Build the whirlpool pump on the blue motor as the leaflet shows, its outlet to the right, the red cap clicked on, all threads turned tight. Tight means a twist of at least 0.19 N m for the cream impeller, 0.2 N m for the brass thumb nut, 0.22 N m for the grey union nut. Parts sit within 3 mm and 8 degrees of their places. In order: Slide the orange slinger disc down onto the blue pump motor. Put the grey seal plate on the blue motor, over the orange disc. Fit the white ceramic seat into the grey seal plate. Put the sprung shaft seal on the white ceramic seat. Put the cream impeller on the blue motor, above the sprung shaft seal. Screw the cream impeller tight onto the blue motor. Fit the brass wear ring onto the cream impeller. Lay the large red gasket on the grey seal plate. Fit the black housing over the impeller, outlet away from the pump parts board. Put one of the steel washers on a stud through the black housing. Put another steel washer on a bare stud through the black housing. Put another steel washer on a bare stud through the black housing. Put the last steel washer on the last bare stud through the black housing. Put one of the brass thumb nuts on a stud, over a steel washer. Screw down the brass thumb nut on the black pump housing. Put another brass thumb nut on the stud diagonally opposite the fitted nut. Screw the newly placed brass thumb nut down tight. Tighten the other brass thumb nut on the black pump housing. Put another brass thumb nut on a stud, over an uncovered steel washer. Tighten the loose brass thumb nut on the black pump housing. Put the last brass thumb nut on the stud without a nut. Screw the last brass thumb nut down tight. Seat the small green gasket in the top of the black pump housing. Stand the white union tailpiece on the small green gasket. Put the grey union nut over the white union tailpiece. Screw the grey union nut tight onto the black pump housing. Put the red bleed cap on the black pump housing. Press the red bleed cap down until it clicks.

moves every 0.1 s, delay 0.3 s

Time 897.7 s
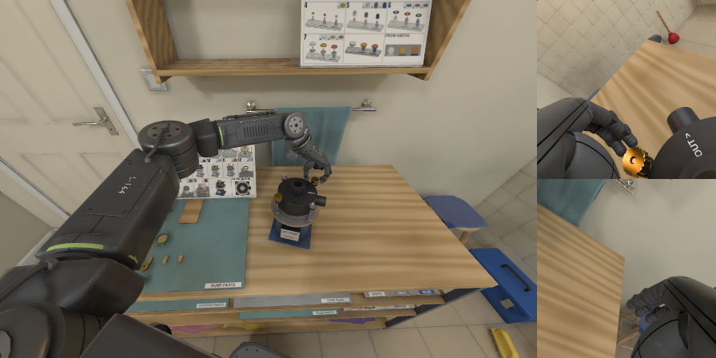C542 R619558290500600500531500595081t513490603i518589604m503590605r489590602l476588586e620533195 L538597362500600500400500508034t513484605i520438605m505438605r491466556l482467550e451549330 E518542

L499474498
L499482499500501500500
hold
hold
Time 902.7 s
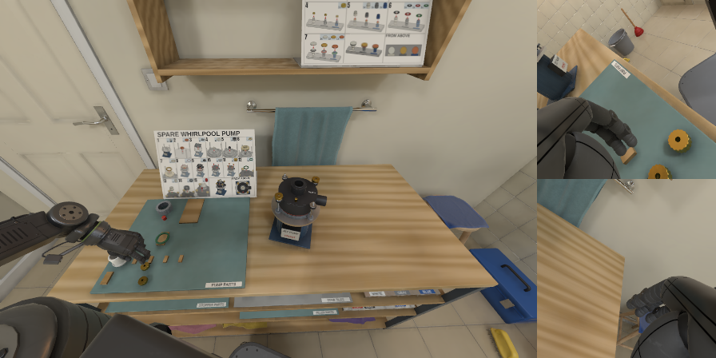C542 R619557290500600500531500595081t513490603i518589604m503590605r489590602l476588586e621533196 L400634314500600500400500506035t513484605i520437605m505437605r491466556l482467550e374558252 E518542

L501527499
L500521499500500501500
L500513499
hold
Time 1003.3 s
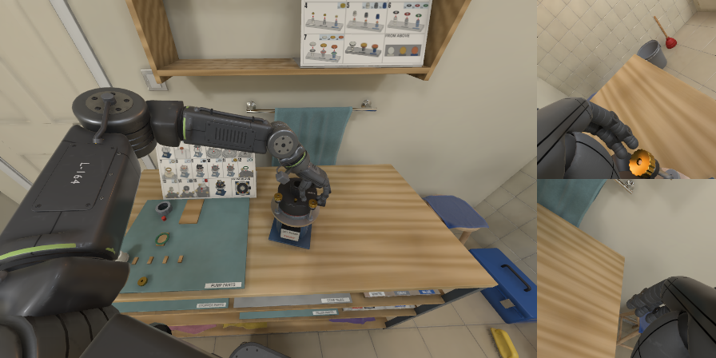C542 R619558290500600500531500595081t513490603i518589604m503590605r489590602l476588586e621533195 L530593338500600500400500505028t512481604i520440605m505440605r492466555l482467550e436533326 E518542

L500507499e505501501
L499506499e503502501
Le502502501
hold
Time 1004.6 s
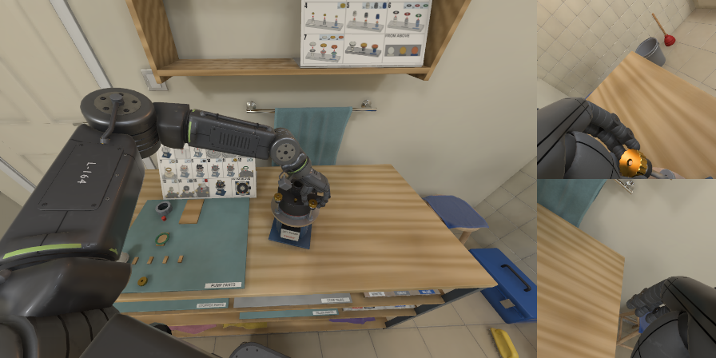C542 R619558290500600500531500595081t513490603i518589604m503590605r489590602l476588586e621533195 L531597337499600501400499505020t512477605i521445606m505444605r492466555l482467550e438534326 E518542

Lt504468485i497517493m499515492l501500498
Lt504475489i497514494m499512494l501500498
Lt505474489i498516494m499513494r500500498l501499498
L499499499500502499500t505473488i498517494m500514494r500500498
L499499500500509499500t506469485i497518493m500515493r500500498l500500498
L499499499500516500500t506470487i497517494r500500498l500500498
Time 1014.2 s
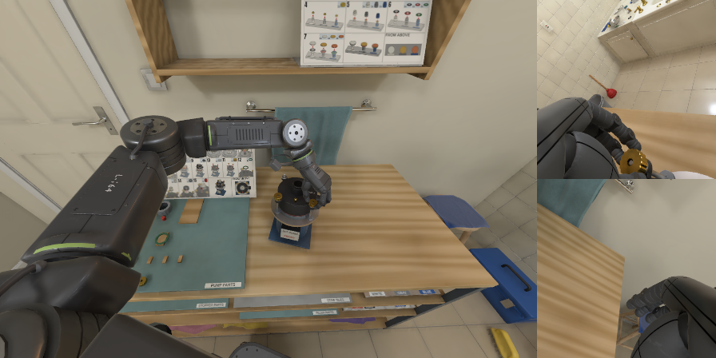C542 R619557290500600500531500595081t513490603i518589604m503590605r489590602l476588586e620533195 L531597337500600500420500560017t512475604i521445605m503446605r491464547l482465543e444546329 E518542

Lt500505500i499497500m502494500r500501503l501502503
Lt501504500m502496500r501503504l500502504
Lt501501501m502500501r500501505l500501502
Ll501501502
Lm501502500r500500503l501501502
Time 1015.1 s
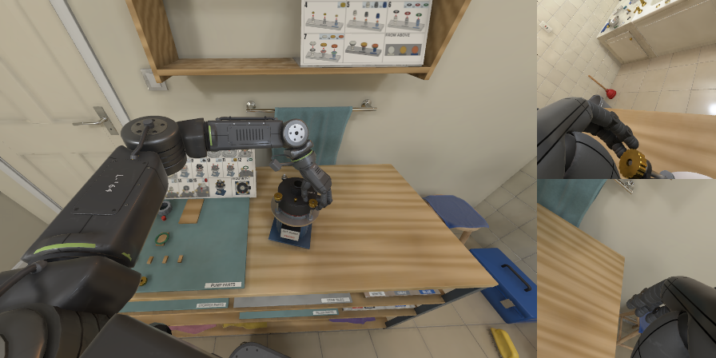C542 R619557290500600500531500595081t513490603i518589604m503590605r489590602l476588586e620533195 L531597337500600500420500560028t512481605i520441605m505440606r491466553l482467547e445546329 E518542

L499499498501444500500l500500501
L499499498500441499500e496442485
L499498498500445498500l500499501
L499498498500460497500e512449484
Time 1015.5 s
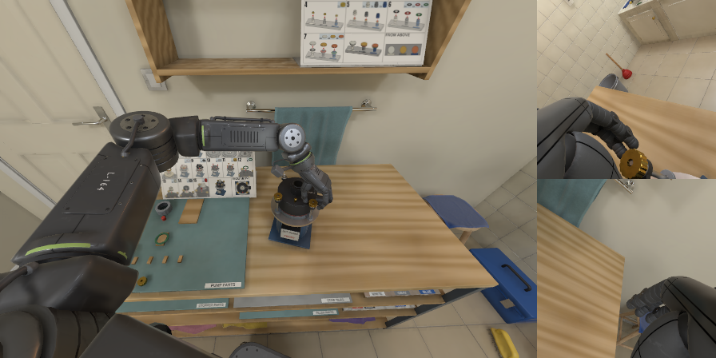C542 R619557290500600500531500595081t513490603i518589604m503590605r489590602l476588586e620533195 L532597337499600501407499537027t512481605i520441605m506441605r492466555l482468549e440543328 E518542

hold
hold
hold
hold
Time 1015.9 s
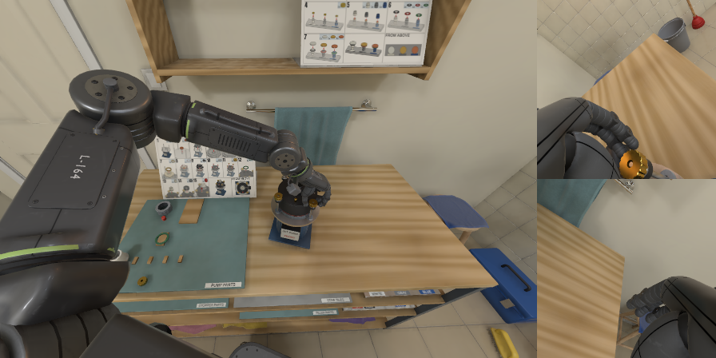C542 R619557290500600500531500595081t513490603i518589604m503590605r489590602l476588586e621533195 L532597337499600501402499480027t512481605i520441605m506441605r492466556l482467550e440525324 E518542

L498499499
Lt500495500i500504500m500502500
L498499499t500493500i500506500m500505500
L497500499500499500500
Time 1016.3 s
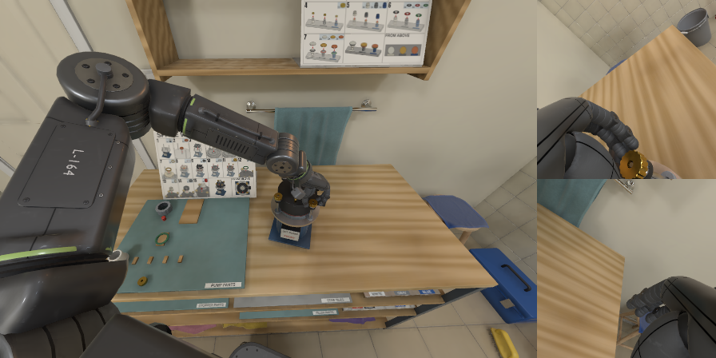C542 R619558290500600500531500595081t513490603i518589604m503590605r489590602l476588586e621533195 L532597337500600500404500472027t512481605i520441605m506441605r492466556l482467550e442522323 E518542

L496500499t500498499i499506499m500505500
L497500499500501500500t501491498m499503499
L497500499500509500500t502477491i498512496m499511495r500500498l500500498
L498500499500516500500t504465483i497518493m499517492l501500498
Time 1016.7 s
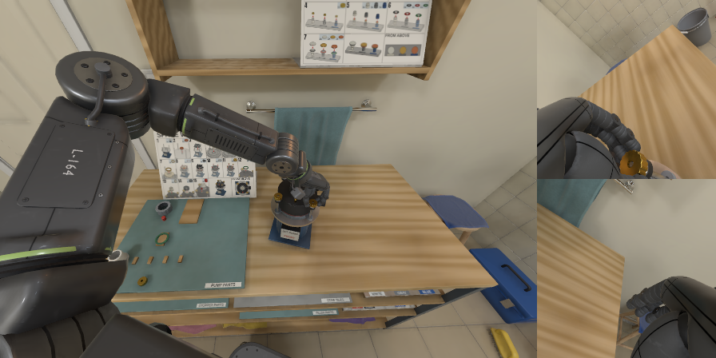C542 R619558290500600500531500595081t513490603i518589604m503590605r489590602l476588586e621533195 L531597337500600500404500471020t512477605i521445606m506444606r492466556l482467550e441522323 E518542

L498499500499519500500t505463480i497520492m499518491r500500497
L498499499499517500500m499519491l501499498
L499499499500515500500t503465481i496521492r500500498
L499499499500513500500i495521491m502516492r500500498l500500498
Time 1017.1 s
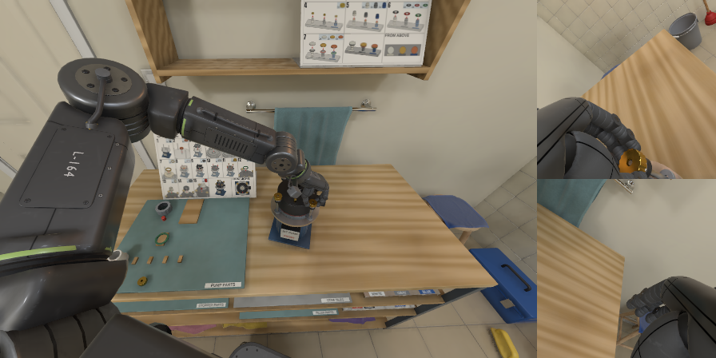C542 R619558290500600500531500595081t513490603i518589604m503590605r489590602l476588586e620533195 L531597337500600501402500480016t513473604i521446605m505445605r492466554l482467548e440524323 E518542

L500499499500512500500t501468483i495520491m504513493r500500498l500500498
L499499500500512500500t500470485i497520492m504512494r500500498
L499499499500512500500t498471486i498518493m503511495r500500498l500500498
L499499498500512500500t496473487m502510495r500500498
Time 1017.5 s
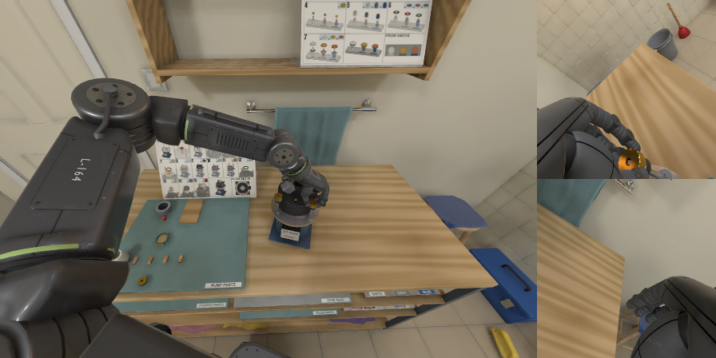C542 R619558290500600500531500595081t513490603i518589604m503590605r489590602l476588586e621533195 L531597337499600500400500496013t515472604i520446606m501448604r492466552l482466546e438530325 E518542

L499499498500512500500t495474488i497518493r500499498l500499498
L499499497500512500500t493475489i496517494m501509496
L499499497500510500500t492476490i496516494m502508496r500499499
L499499497500508500500t491477490r500499499
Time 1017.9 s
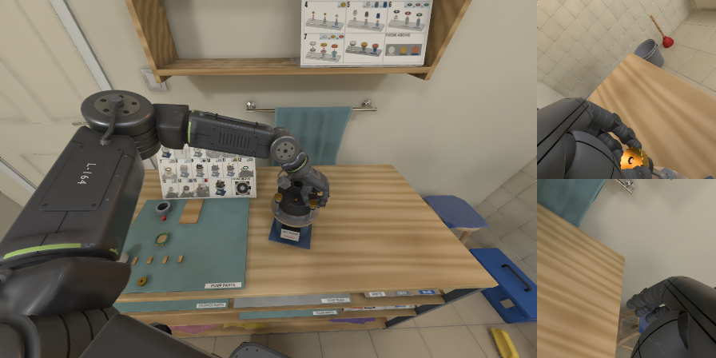C542 R619558290500600500531500595081t513490603i518589604m503590605r489590602l476588586e621533195 L531597337499600500400499508014t518473604i522445606m503448604r492466549l482466544e438534326 E518542

L499499497500506500500
L499499498500499500500t490476490
hold
Lt489476489m501507497r499499499
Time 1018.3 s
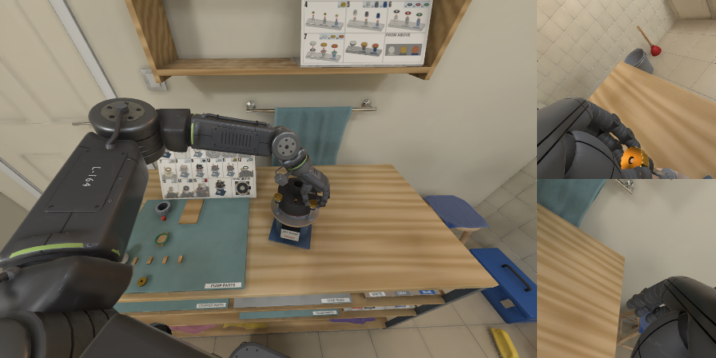C542 R619558290500600500531500595081t513490603i518589604m503590605r489590602l476588586e620533195 L531597337499600500402499518014t518473604i521445606m504448604r492465548l482465543e438538327 E518542

hold
Lt488476489
Lt495486495i498510497m501505498
Lt499498500i500502500m500501500
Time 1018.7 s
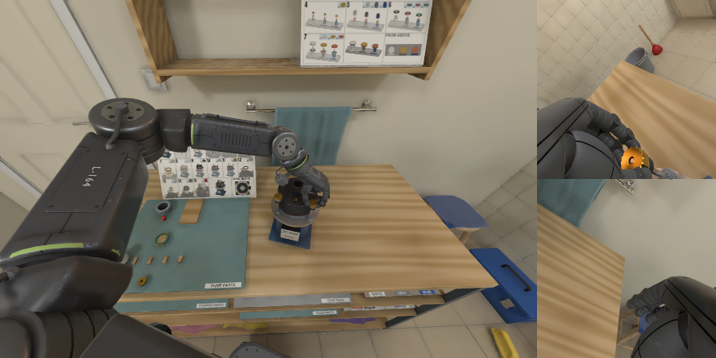C542 R619557290500600500531500595081t513490603i518589604m503590605r489590602l476588586e621533195 L531597337499600500401499516014t517473604i521445606m504448604r492465547l482465543e438538327 E518542

Lt500501500i500499500m500499500r501500500
Lt500502500i500499500m500498500
Lt499502500i500498500m501497500
Lt499502500i500498500m501497500
Lt498508500i499494500m501492500r500501502l500500501
Lt496507500i499496500m501491500r499501503l500501503
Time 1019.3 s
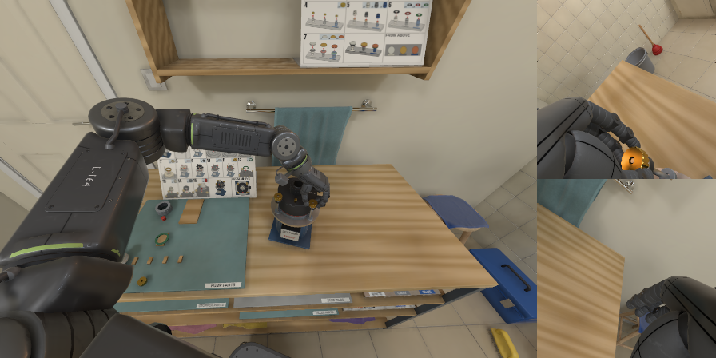C542 R619558290500600500531500595081t513490603i518589604m503590605r489590602l476588586e621533195 L531597337500600500401500516018t518475605i521443606m503447605r492464547l482465543e438538327 E518542

Li499498499m501493500r500503504l501502504
Lt497502499m501499500r500501505l500501504
Lt498500500
Lr500499503l500500502
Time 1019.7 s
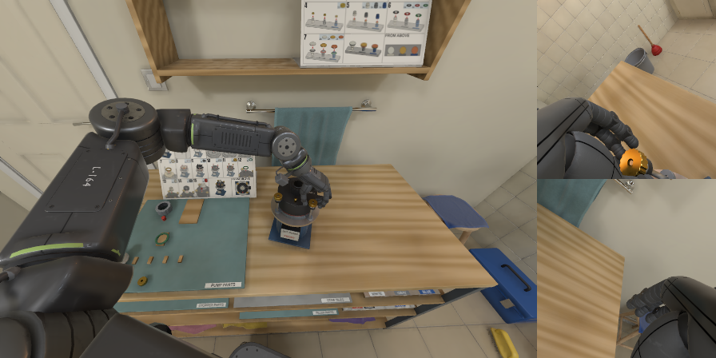C542 R619558290500600500531500595081t513490603i518589604m503590605r489590602l476588586e621533195 L531597337499600500401499516030t516481605i520438606m504439605r492465549l482465544e438538327 E518542

Lt499500500r500500502
Ll500500501
L498496500r500500501l500500501
L498489500
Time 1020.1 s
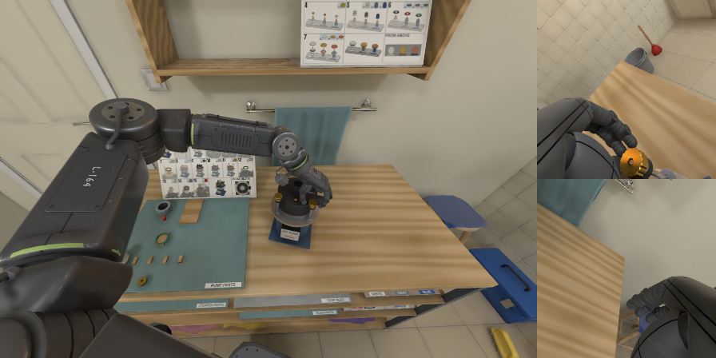C542 R619558290500600500531500595081t513490603i518589604m503590605r489590602l476588586e621533195 L531597337499600500401499516032t513483605i520439605m505438605r492466554l482467548e438538327 E518542

L498480499l501500501
L499472499
L499472499
L499480499
hold
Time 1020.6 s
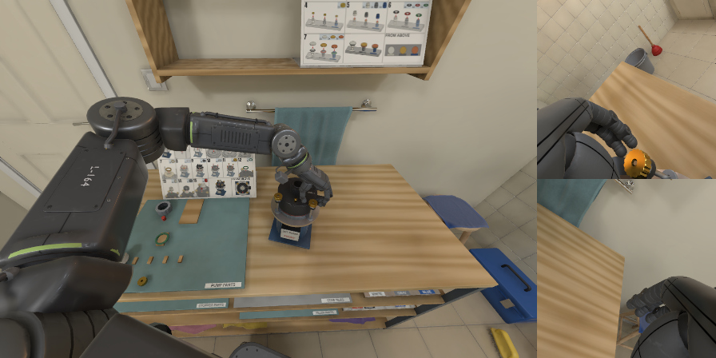C542 R619558290500600500531500595081t513490603i518589604m503590605r489590602l476588586e621533195 L531595337499600500401499516032t513483604i520439605m505438605r492466555l482467549e438537327 E518542

hold
hold
hold
L486498505500498500500t500502500i500498500m500499500e489498497
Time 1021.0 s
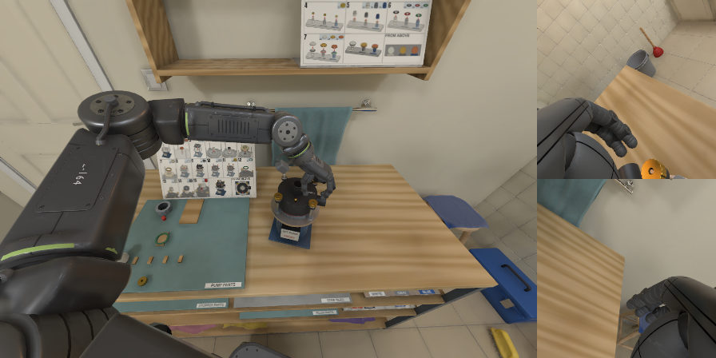C542 R619558290500600500531500595081t513490603i518589604m503590605r489590602l476588586e621533195 L531588337499600500401499516032t513483604i520439605m505438605r492466555l483467550e437535326 E518542

L472497511500497500500e476498494
L453498519500495500500t500501500
L441499523500494500500
L432502523500493500500
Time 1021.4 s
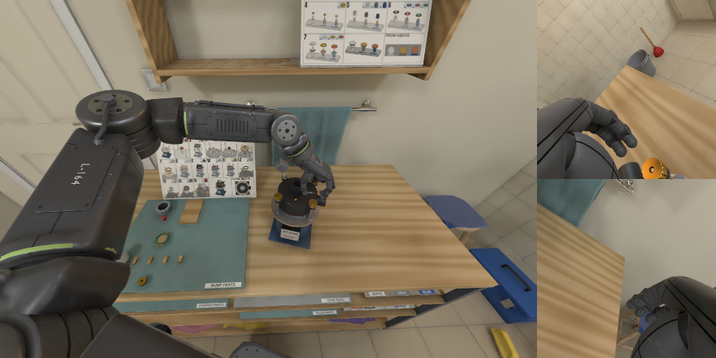C542 R619558290500600500531500595081t513490603i518589604m503590605r489590602l476588586e620533195 L530587338499600500401499516033t513484604i520438605m505438605r492466555l483467550e437534326 E518542

L428503521500492500500e444511478
L426505518500492500500e446512475
L425506514500492500500e446511470
L424508509500492500500
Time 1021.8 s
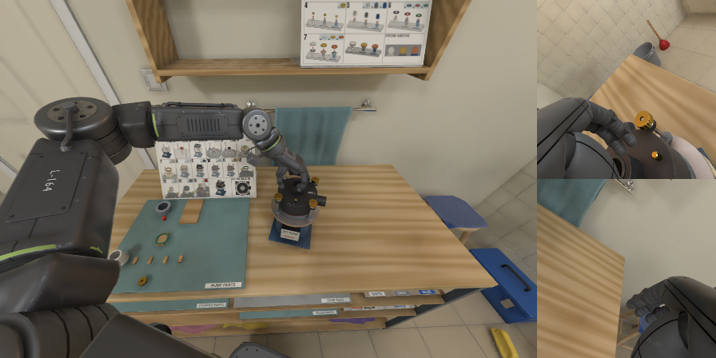C542 R619558290500600500531500595081t513490603i518589604m503590605r489590602l476588586e621533195 L513587345500600500400500509035t513484604i520437605m505437605r492466555l483467550e424536323 E518542

L424510505500492501500
L424512501500492501500
L424513497500492501500
L425515492500491501500
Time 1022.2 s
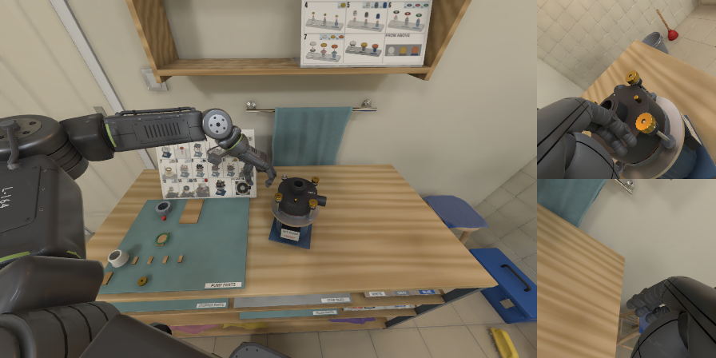C542 R619557290500600500531500595081t513490603i518589604m503590605r489590602l476588586e621533195 L490589350501600501400501501035t513484604i520437605m505437605r492466555l483467550e406540314 E518542

L425517488499491501500
L427519483499491501500
L428520479499491500500
L431522475500491500500
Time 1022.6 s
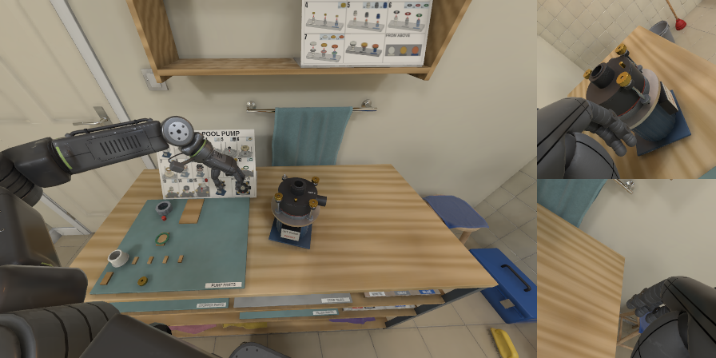C542 R619557290500600500531500595081t513490603i518589604m503590605r489590602l476588586e621533195 L468593349500600501400500492035t513484604i520437605m505437605r492466555l483467550e391546301 E518542

L433523471500491500500
L436526467500491501500e482525436
L438528463499491501500e487526435
L442530459499491501500e492526433
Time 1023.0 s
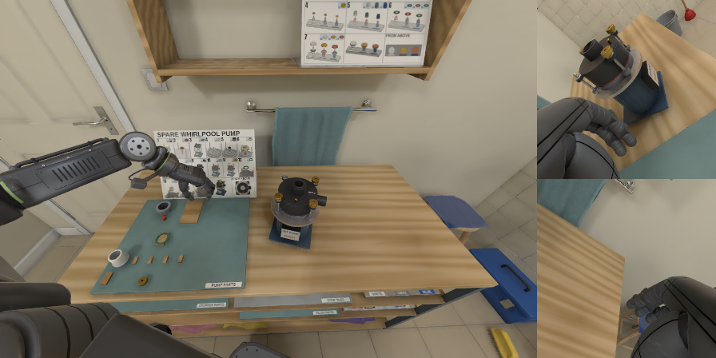C542 R619557290500600500531500595081t513490603i518589604m503590605r489590602l476588586e621533195 L446600343501600501402501482035t513484604i520437605m505437605r492466555l483467550e380554284 E518542

L445532456499491501500
L449533453499491501500
L453535451500491501500
L457537449500491500500e510513433
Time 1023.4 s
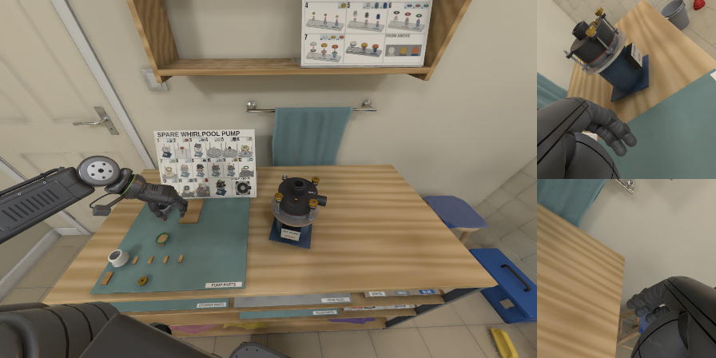C542 R619557290500600500531500595081t513490603i518589604m503590605r489590602l476588586e621533196 L427608333501600501404501472035t513484604i520437605m505437605r492466555l483467550e375562263 E518542

L462538448500491500500e514512436
L468537450499491500500e516510443
L475536455499492501500e514501455
L482533466e509495470
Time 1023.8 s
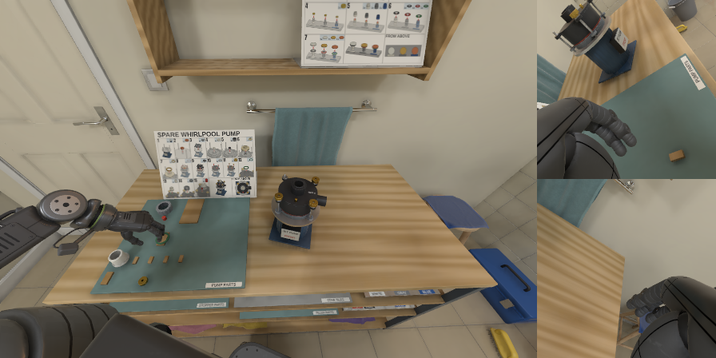C542 R619558290500600500531500595081t513490603i518589604m503590605r489590602l476588586e621533196 L413619318501600501407501463035t513484604i520437605m505437605r492466555l483467550e376567243 E518542

L488531477500496501500e505494484
L493522488
L497512494500499500500
hold
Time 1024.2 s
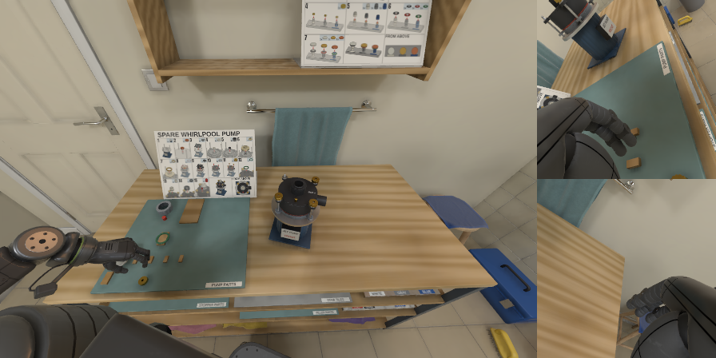C542 R619557290500600500531500595081t513490603i518589604m503590605r489590602l476588586e621533196 L405630305500600501410501456035t513484604i520437605m505437605r492466555l483467550e381569227 E518542

L500501499
hold
hold
hold
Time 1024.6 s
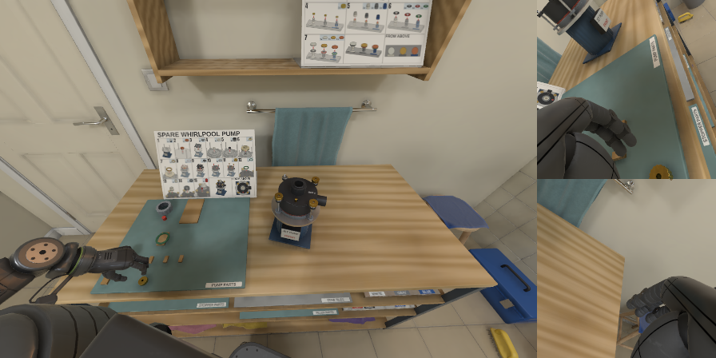C542 R619557290500600500531500595081t513490603i518589604m503590605r489590602l476588586e621533196 L404634303500600501411501455035t513484604i520437605m505437605r492466555l483467550e381568225 E518542

hold
hold
L501500501
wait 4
L500509499
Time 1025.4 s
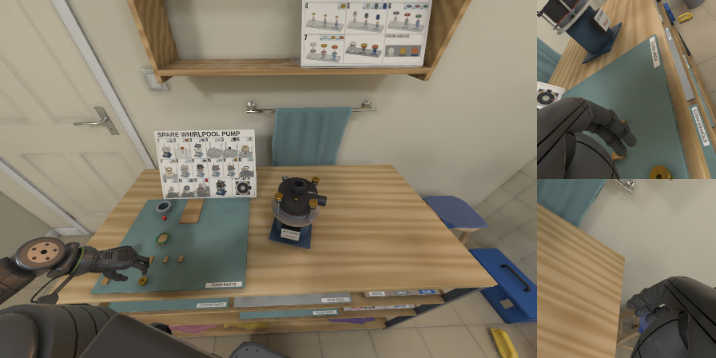C542 R619557290500600500531500595081t513490603i518589604m503590605r489590602l476588586e621533196 L404635303500600501411500455035t513484604i520437605m505437605r492466555l483467550e381568225 E518542

L500519499499500500500
L500528499
L500530500
L499527500
L500522500
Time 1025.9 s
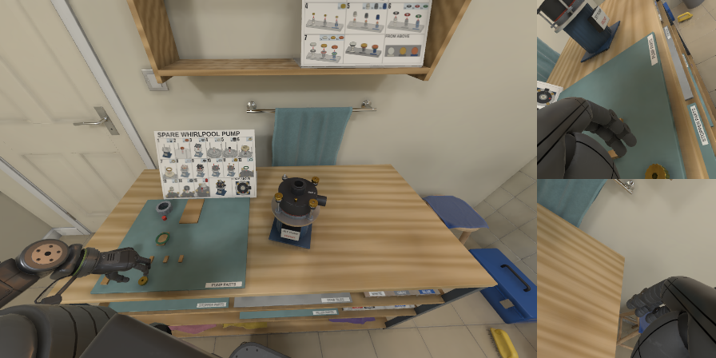C542 R619557290500600500531500595081t513490603i518589604m503590605r489590602l476588586e621533196 L404638303500600500411500455035t513484604i520437605m505437605r492466555l483467550e381568226 E518542

L500514499
hold
hold
hold
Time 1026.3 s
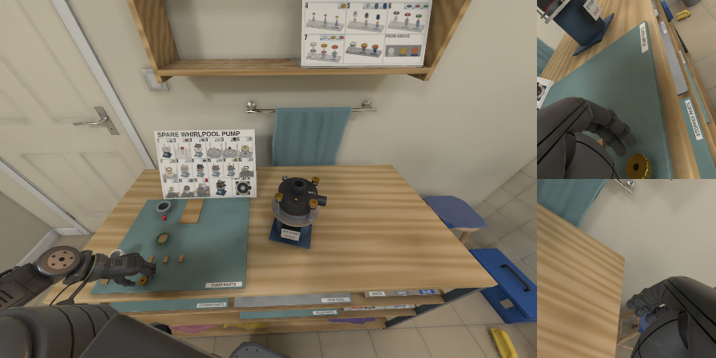C542 R619557290500600500531500595081t513490603i518589604m503590605r489590602l476588586e621533196 L404646303500600500411500455035t513484604i520437605m505437605r492466555l483467550e380571229 E518542

hold
Lt500495500i500504500m500504500
hold
Lt500495500i500504500m500504500
Lt500496500i500504500m500504500
Lt500496500i500504500m500504500
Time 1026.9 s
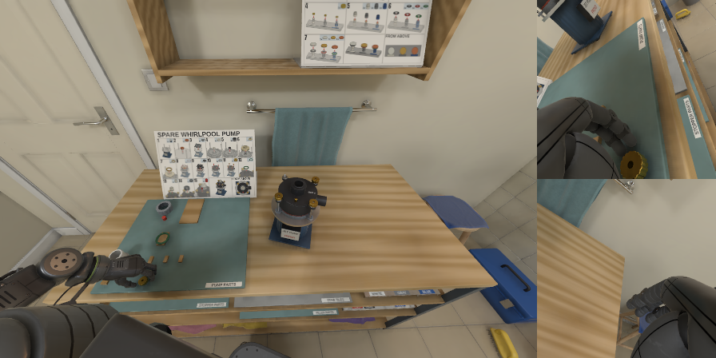C542 R619557290500600500531500595081t513490603i518589604m503590605r489590602l476588586e621533196 L404647303500600500411500455034t513484604i520437605m505438605r492466555l483467550e380571229 E518542

Li500504500m500504500
Lt500496500i500504500m500504500
Lt500501500i500504500m500499500
Li500504500
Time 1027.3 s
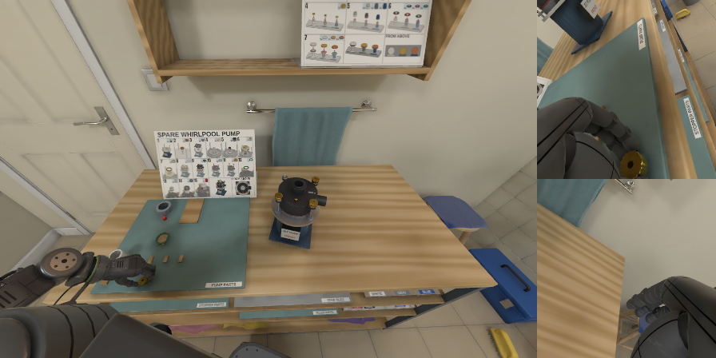C542 R619557290500600500531500595081t513490603i518589604m503590605r489590602l476588586e621533196 L404647303500600500411500455023t513478604i520443605m505443605r492466555l483467550e380571229 E518542

Lt500495498i500501499m500502499
Lt501488497i499502499m500505499r500500498l500500498
Lt501490498i499500499
Lt500494499i499502500m500503499r500500497l500500498
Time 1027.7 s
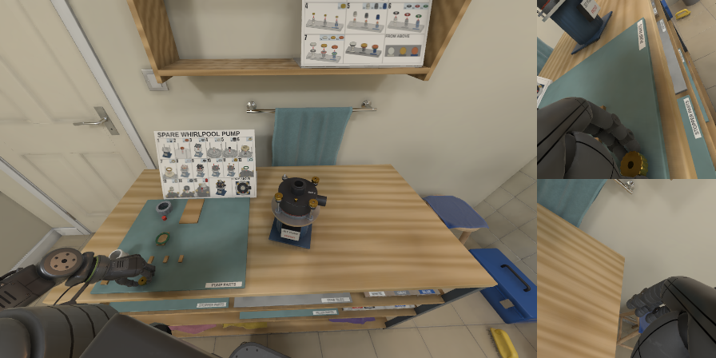C542 R619558290500600500531500595081t513490603i518589604m503590605r489590602l476588586e621533196 L404647303500600500411500455021t513478605i520446605m505444605r492466555l483467550e380571229 E518542

Lt500494499m500505499l500500498
Lt500492498i500504499m500505498r500500498
Lr500500498l500500498
Lt500491498i500504499m500506498r500500498
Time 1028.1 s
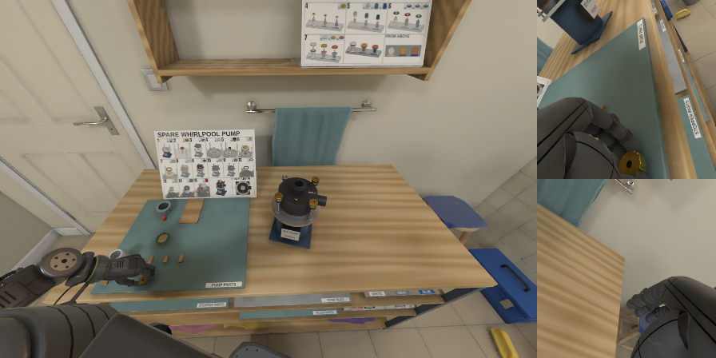C542 R619557290500600500531500595081t513490603i518589604m503590605r489590602l476588586e621533196 L404647303500600500411500455018t513475604i520445605m505444605r492466553l482467548e380571229 E518542

Lr499500498l500500498
hold
L500492503r500500498l500499498
L500480507500499500500e499495499
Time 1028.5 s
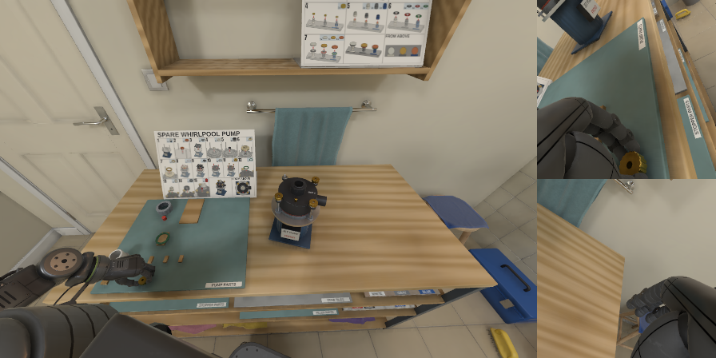C542 R619557290500600500531500595081t513490603i518589604m503590605r489590602l476588586e621533196 L404647303500600500411500455018t513476604i520446605m505445605r492466551l482467546e380571229 E518542

L502469520500496500500e496493507
L504465538500493500500r500499499l500499499e492493521
L508465554500490500500e488492538
L513467564500488500500e487491549
